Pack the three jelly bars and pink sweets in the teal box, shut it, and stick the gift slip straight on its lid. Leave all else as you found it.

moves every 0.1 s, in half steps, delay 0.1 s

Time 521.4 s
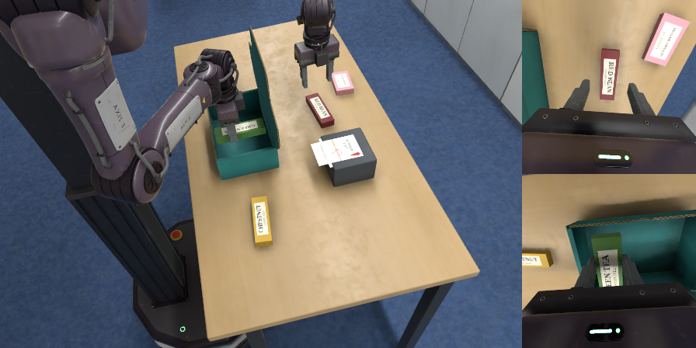C551 R459690437500600500479500598039e432621351 L518690482500600500596500529062e451596508

hold
hold
R500514500 L498514499
R503534500 L497532500
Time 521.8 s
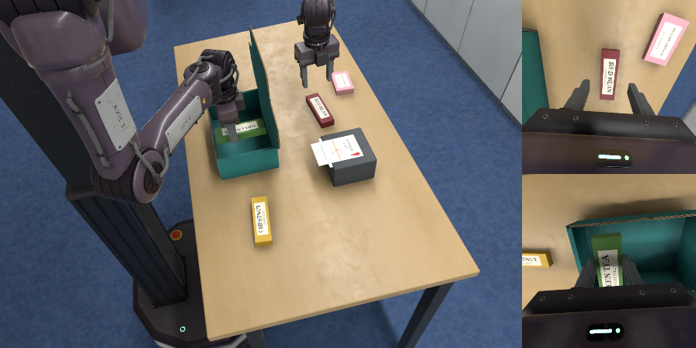C551 R459690437500600500479500598039e432621351 L518690482500600500596500529062e451596508

R503558500 L497554500500498500500
R500572500e513502519 L496570502
R498570499e516502519 L496574499
R500558497500500500510 L498566499501500498460
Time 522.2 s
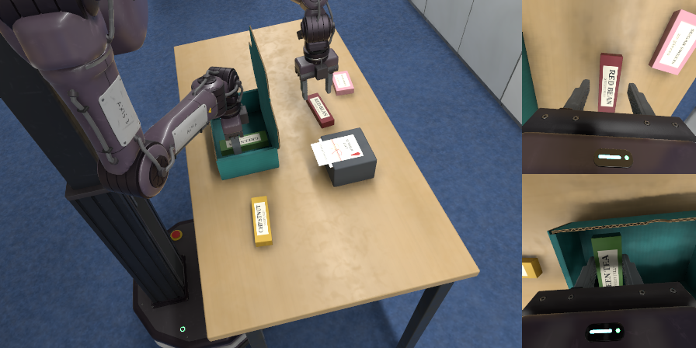C551 R460704437500600499479501598039e434621354 L517703483500600500595500530062e453599503

R497540498500500500509 L498548499501500498460
R497526498 L497530498501500498460
R500512497 L497514498500500500460
L498502499500500500460
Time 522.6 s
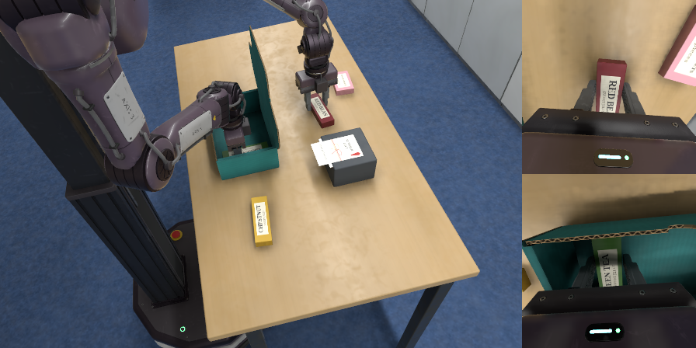C551 R460713437500600499479501598049e436621358 L518713483500600500595500530040e456601496

L496502499500500500490
L496502499500498500490
L496502499500498500490
L496502499500500500500
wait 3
R498478499 L497480498
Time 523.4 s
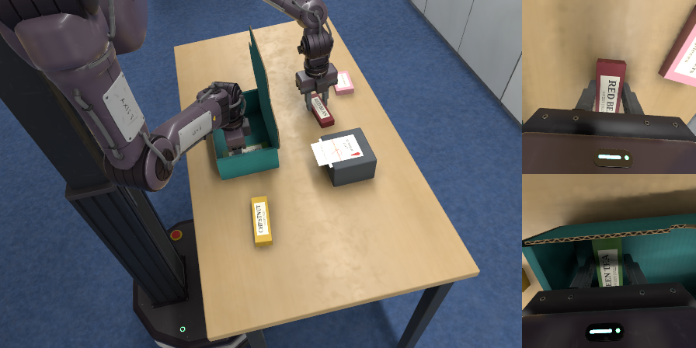C551 R460713437500600499479501598048e436621358 L518713483500600500595500530039e456601495

R498450499 L496454499
R498418496 L493418510500494500500
R497400483500504500514 L482398524500490500500
R504416444500526500500 L465406556500486500500
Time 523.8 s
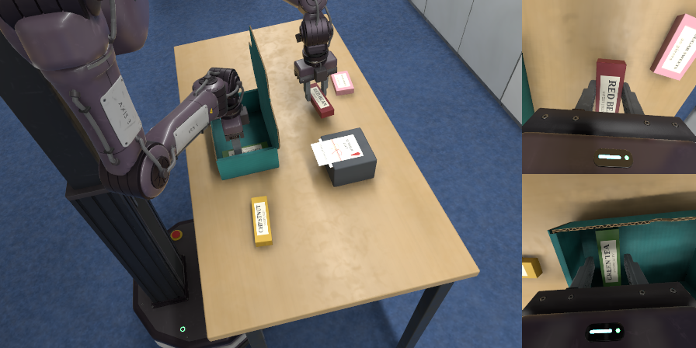C551 R460699437500600500479500598048e434621354 L517701484501600500595499533039e452599503

R511446407500550500500 L447432583499482502500e445470576
R511474399500572500500 L436464602499476502500
R510494411500588500500 L434486608500472500500
R509502423500596500500 L428496606500466500500
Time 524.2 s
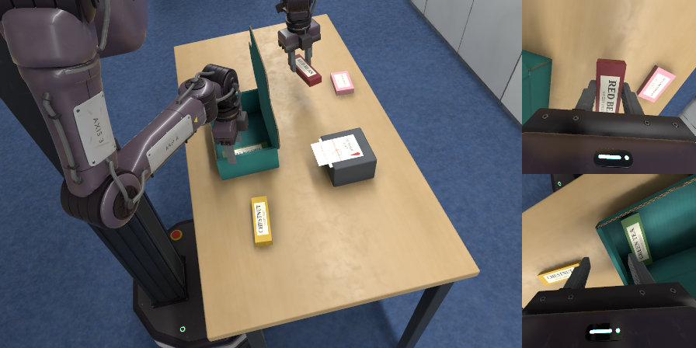C551 R462689419500600500522500598062e425619339 L505689504500600500588500547039e439594519

R509502430498598499500 L422498601500462500500
R510502431498596499500 L405500584500456500500
R516502430500594500500 L389498558500450500500
R531500426500588500500 L376498524500446500500
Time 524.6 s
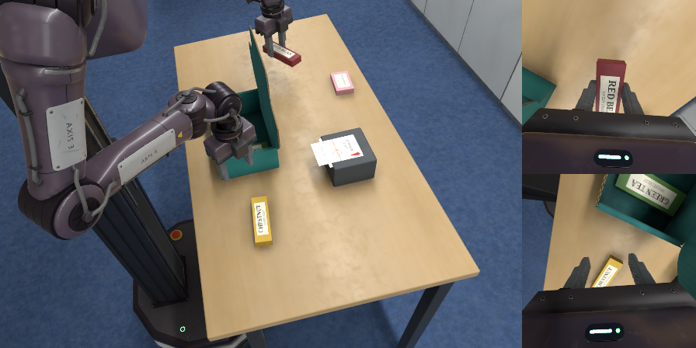C551 R465689403500600500582500558062e413614334 L486689524500600500569500572039e422588530

R546502422498578499500 L372498496500446500500
R546502437498554499500 L373500474500446500500
R538502458498528499500 L378500461500446500500
R522502479500510500500 L393500437498450499500
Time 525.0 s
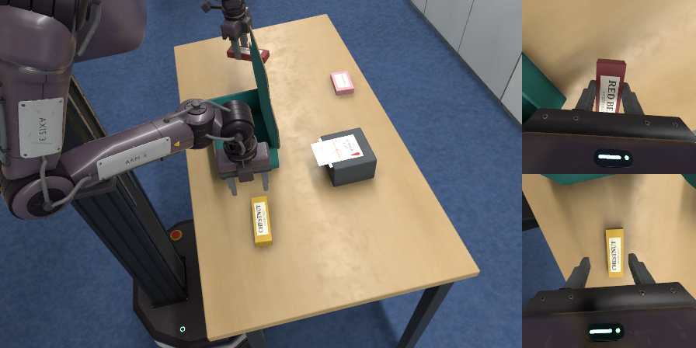C551 R473690389500600500599500511062e402612341 L459690523500600501534499594039e403575537

R509500491 L412498414498454499500
L450498392499458502500
R500500497500500497500 L489498376499464502500
L518500370500470500500e505582466
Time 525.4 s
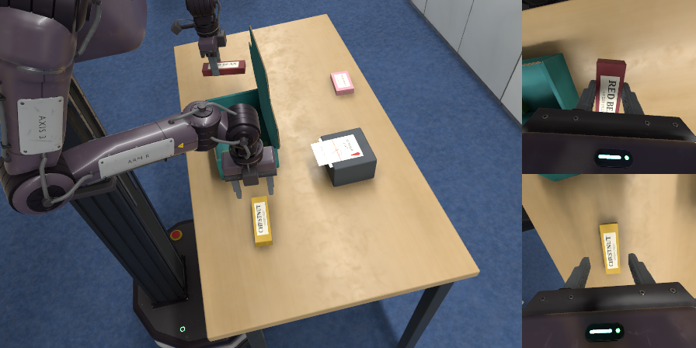C551 R475690388500600500600500508062e401612344 L443690503500600500500500600039e396569538

R498500499500500500500 L533500373500476500500
L537498381500482500500
L533498390500486500500
L524498416500490500500
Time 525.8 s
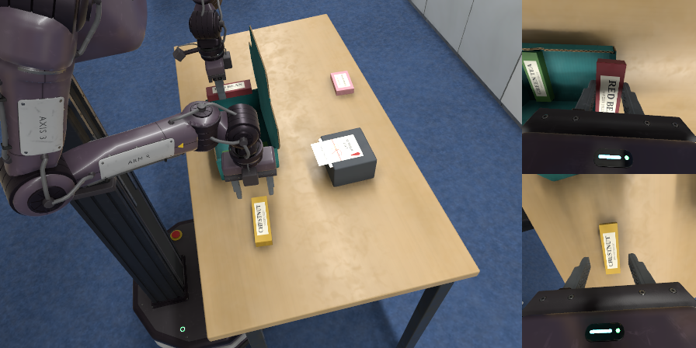C551 R475690388500600500600500508062e401612344 L450690476500600500483500599039e398589529

L515498445500494500500
L508498471
hold
hold
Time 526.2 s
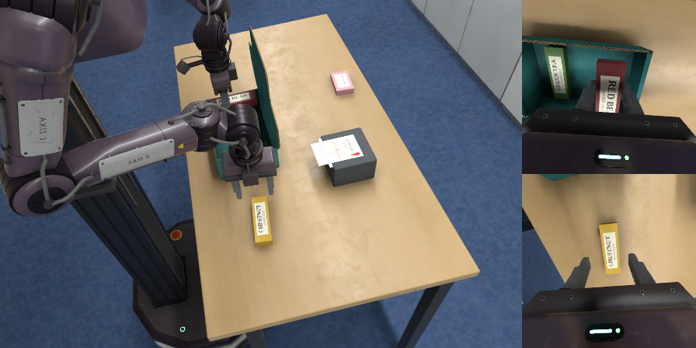C551 R475690388500600500600500508062e402612343 L453690466500600500479500598039e401599520

hold
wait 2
L497500498
hold
L497500498
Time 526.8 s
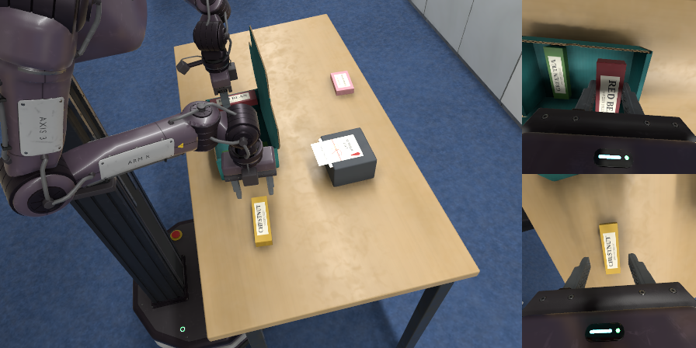C551 R475690388500600500600500508062e402612343 L453690466500600500479500598039e401599520

hold
hold
hold
R501514498e502502504 L501514498501500498500
R501534498500498500500e502504514 L503534500
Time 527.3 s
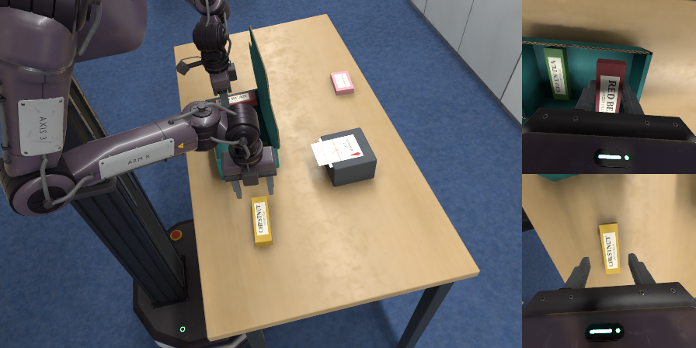C551 R475690388500600500600500508062e402612343 L453690466500600500480500598039e401599520

R502556501e502508531 L501556498
R503572502500498500500e505510541 L500572497
R502572501e509510536 L500570497
R500564500501498498460e510508530 L500556500498500499510
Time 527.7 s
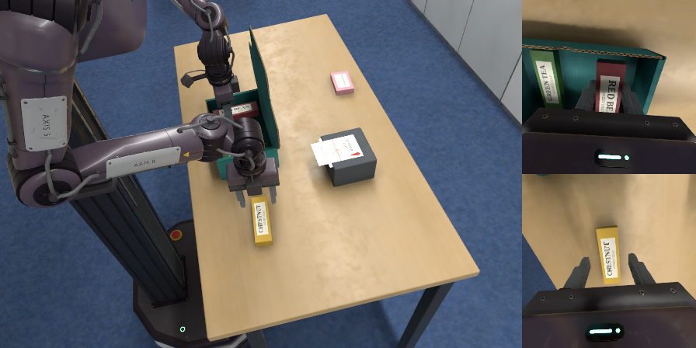C551 R476702388500600500600500509062e403614349 L453702466500600500480500598039e402602518

R497550498501500498460e509506521 L498540499500500500509
R498534496500500500460e508504513 L500526497
R500516497e505502506 L500512497
R500504497500500500460e502500501
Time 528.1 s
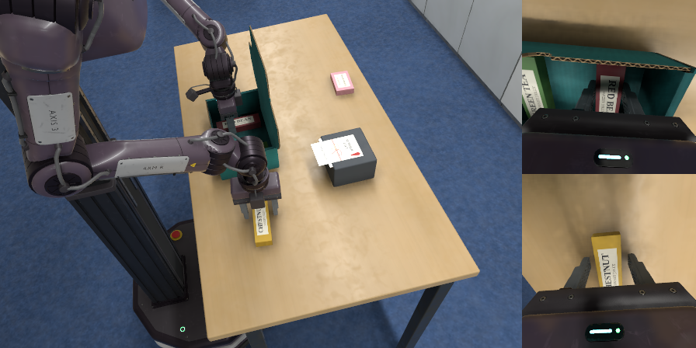C551 R476713388500600500600500510054e405615354 L453712466500600500480500598046e404605515

R498498499501500498460
hold
hold
hold
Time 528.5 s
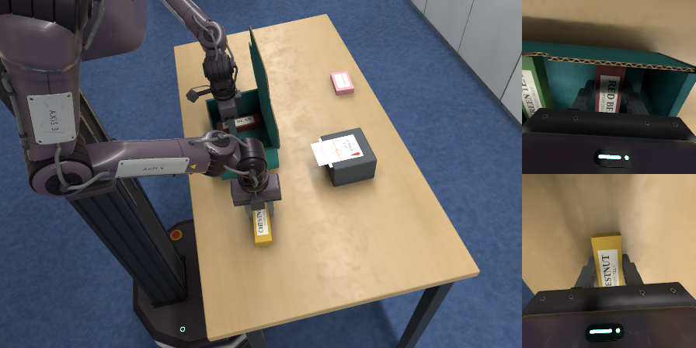C551 R476714388500600500599500510039e405615354 L453713466500600500479500598048e404604515

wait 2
R498478499 L498476499
R500452497500498500500 L498450499500500500529
R500422497500490500500 L498418503
R493402503500478500500 L497398515500502500500e487468532
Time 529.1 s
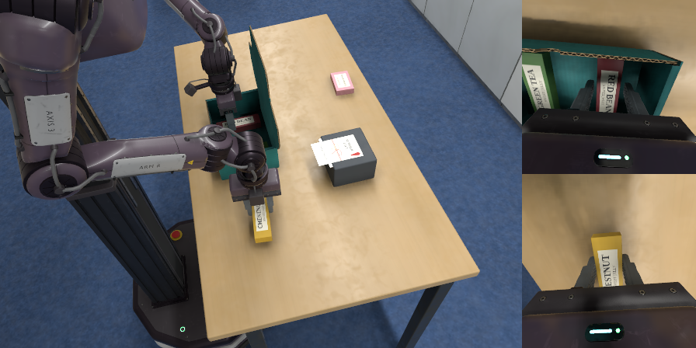C551 R476707388500600500599500512039e403615353 L453705466500600500479500598048e403603517

R468410521500462500500 L497414555500508500500
R444434543499446502500 L497446596500516500500
R440466565499432502500 L495476622500526500500
R452490579500426500500 L495494632500534500500
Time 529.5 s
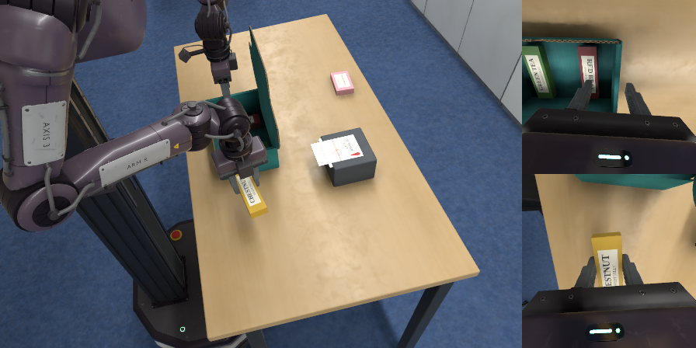C551 R468689395500600500590500543039e404612337 L453689481501600500488500599061e400592527

R467500583500422500500 L499500635500546500500
R480500582500420500500 L507500631500558500500
R486500584502422501500 L533498618502566501500
R485500588502422501500 L564498603503572500500
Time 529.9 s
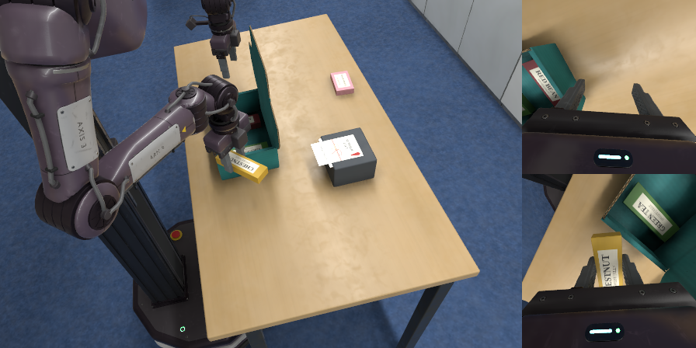C551 R462689413501600500550500586039e419616334 L454690511500600500527500596077e400575537

R484500597500424500500 L596498569501572498500
R483500606500428500500 L617500536500568500500
R482500610500442500500 L629500512502560501500
R482500603502458501500 L632498499503550500500
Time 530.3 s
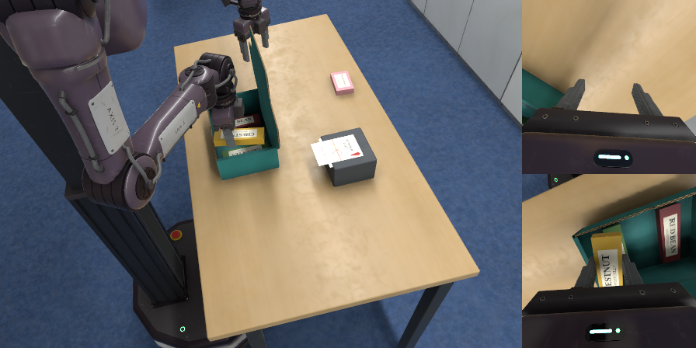C551 R459690436500600499497501600039e430621348 L477690524500600499571500570077e410582535

R485498578502474501500 L626498493501536498500
R488496551503486500500 L614496493500526500500
R494496523501494498500 L585496495503516500500
L555496495503508500500
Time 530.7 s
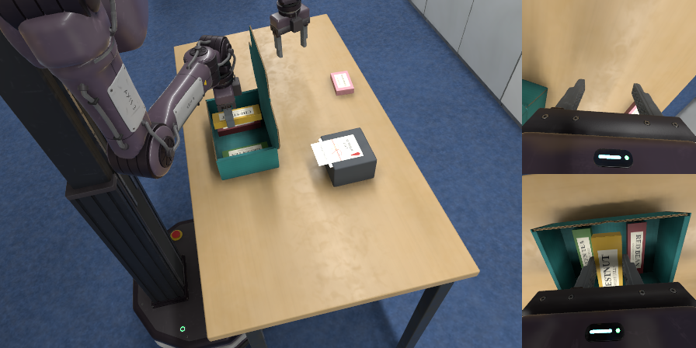C551 R456690451500600500479500598039e435621363 L504690524500600499587501549077e433590525

L524498498
L506496499
L497498500501500498500
hold
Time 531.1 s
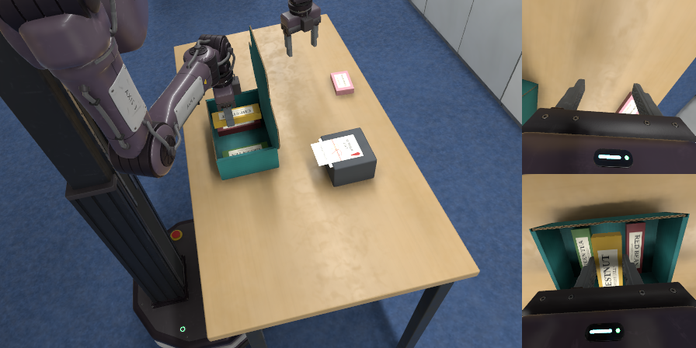C551 R456690451500600500479500598039e436621364 L509690523500600500588500547077e441590521

R501502498
R503516500 L498498496
R503532500
R503556500
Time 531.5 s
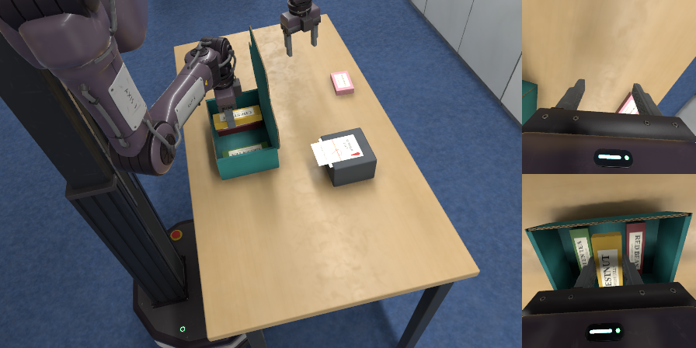C551 R457693452500600499479501598039e436621365 L509690523500600500588500547077e440590522

R501572498e512498521
R500568497
R500556497503498500510
R498540499503500500509
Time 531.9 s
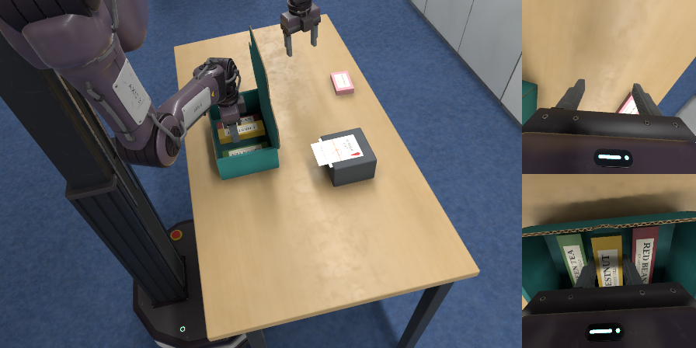C551 R457708452500600499479501598039e437621369 L509690524500600500588500547077e440591522

R498528496
R498512499500500500500
hold
R498498499
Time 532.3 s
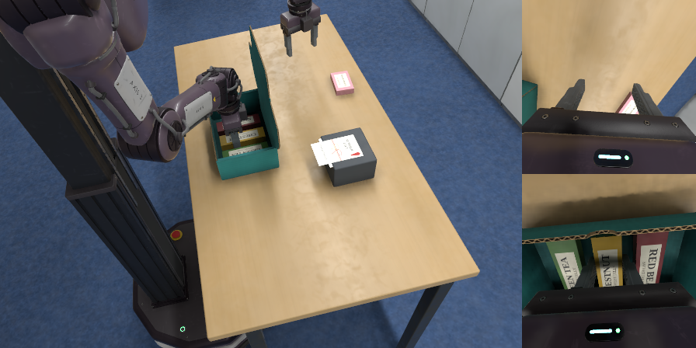C551 R457713452500600500479500598040e438620371 L509690523500600500588500547077e440591522

hold
hold
hold
R500478497
R500452497
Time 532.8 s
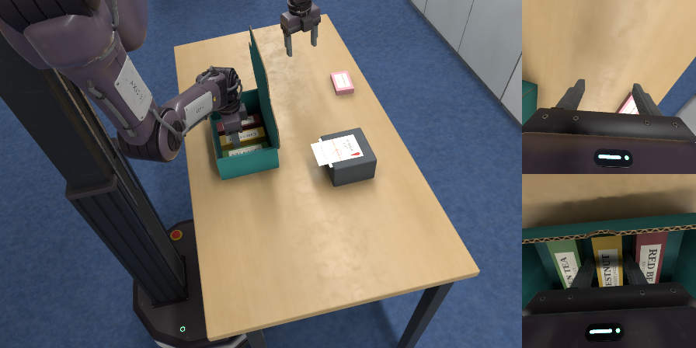C551 R457712452500600500479500598048e438620371 L509690523500600500588500547077e440591522

R499420494
R499400484500498500503
R504406451504488501500
R511428414510476503500
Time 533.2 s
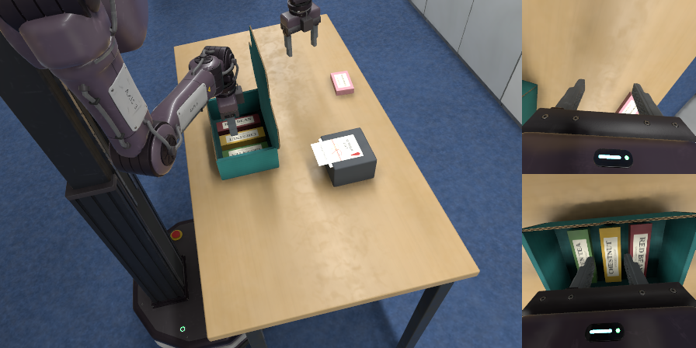C551 R457694450500600501477499597048e436621364 L509690524500600500588500547077e440591522

R514454392518458503500
R518472387526444502500
R523482400530436497500e399472452
R527484418532434493500e410476499
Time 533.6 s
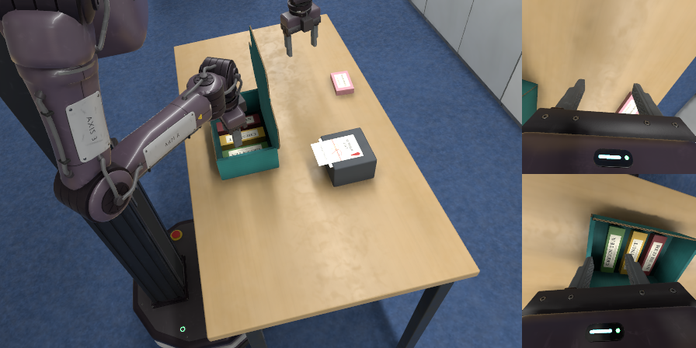C551 R461684427496599517446484583051e421619343 L509690523500600500588500547077e440591522

R532486432531434491500e431486541
R536488440534434487500e473500554
R543486444536432484500e542514501
R555484448541430478500e601510418
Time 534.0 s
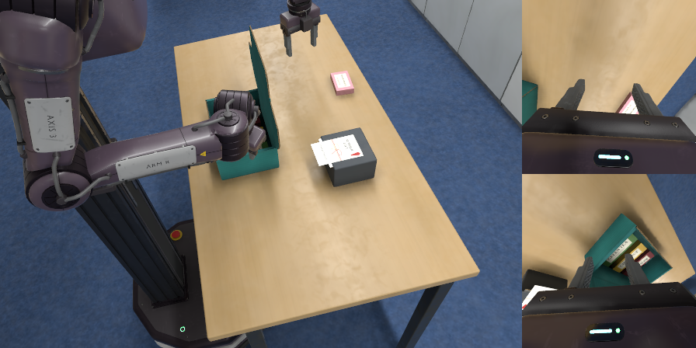C551 R469681414491592538412475540051e407616347 L509690524500600500588500547077e440591522

R570482444546428474500e633492371
R584478445547430470500e639470376
R599474448546438467500e636456404
R604476452538452471500e625450433
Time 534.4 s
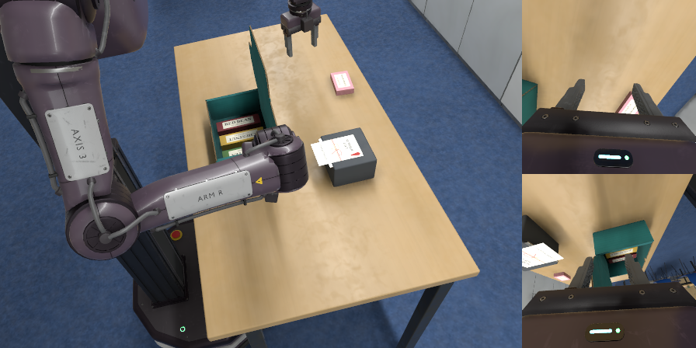C551 R485677402483578560402492482051e431614325 L509690523500600500588500547077e440591522

R598478453529468477500e610450454
R577482462519482484500e582460473
R550488472510490490500e554472487
R522494486e530486497
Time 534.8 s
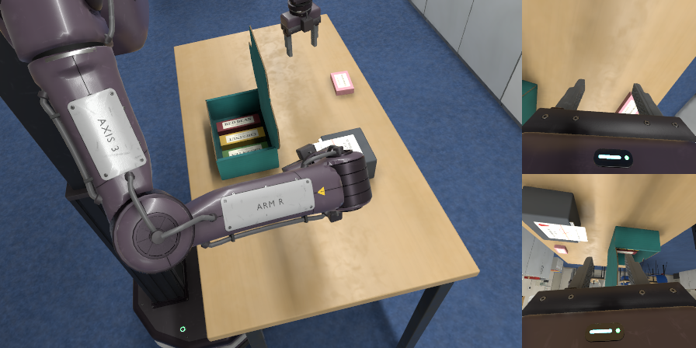C551 R504673393480569570409513461051e454604314 L509690523500600500588500547077e440591522

hold
hold
hold
R498500499
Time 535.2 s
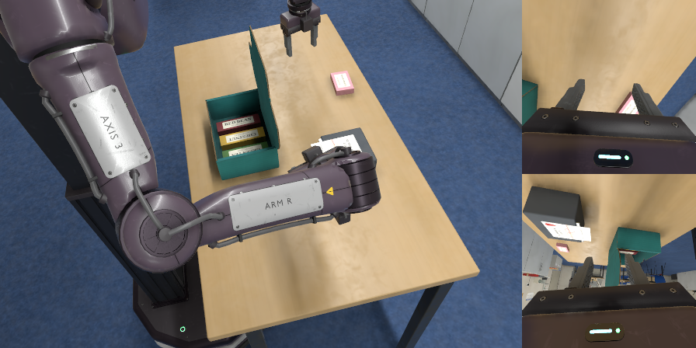C551 R506672392480568570409514461051e457602313 L509690523500600500588500547077e440591522

hold
B500502496
B498509484
B497518467
B496527452
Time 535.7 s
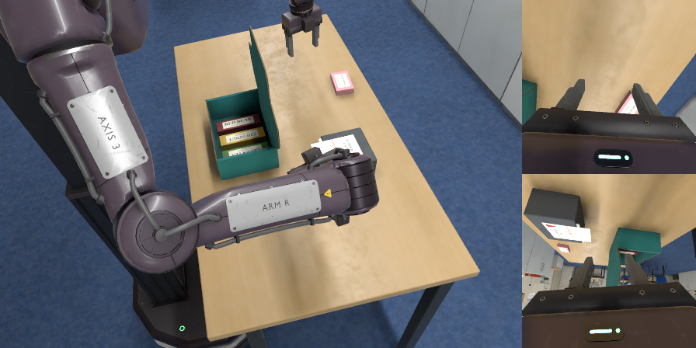C551 R505673391481568571408514463051e454602313 L511690522500600500589500546077e442591523

B495534441
B495537436
B495537435
B495534439
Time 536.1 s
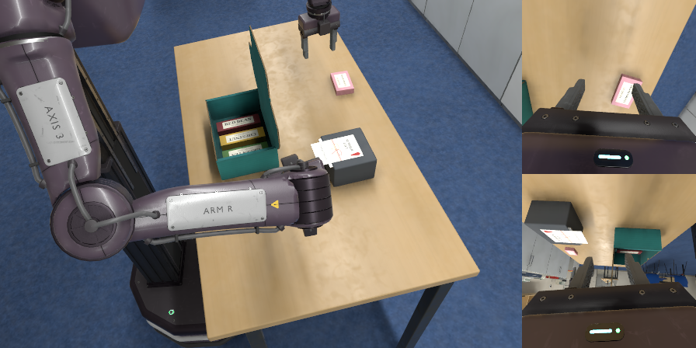C551 R496672388494568573403514479051e433602320 L524690516501600500595500530077e456591528

B496529447
B497522460
B498513477
hold
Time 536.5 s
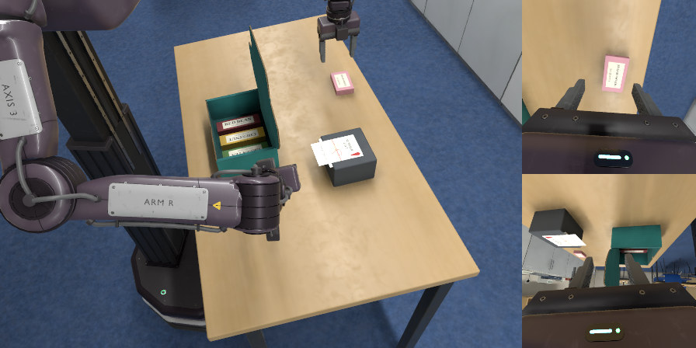C551 R488672387506568573401514494051e414602329 L536690509500600500599500514077e471591531

hold
B500500500
Le498510491
L498498501e491520487
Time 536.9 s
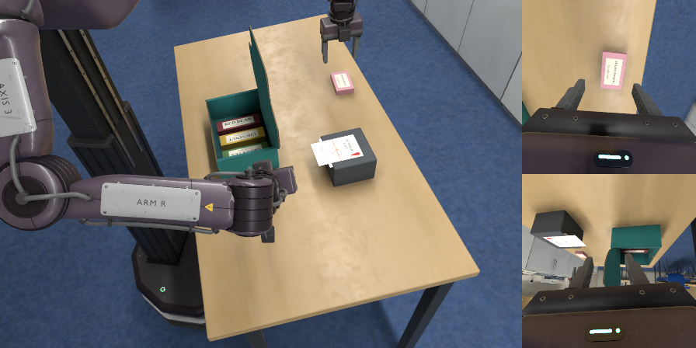C551 R487672386507568573401514496051e412602330 L537690507500600500599500513077e472591531

Le488526482
Le486526482
Le487526480
Le487526478
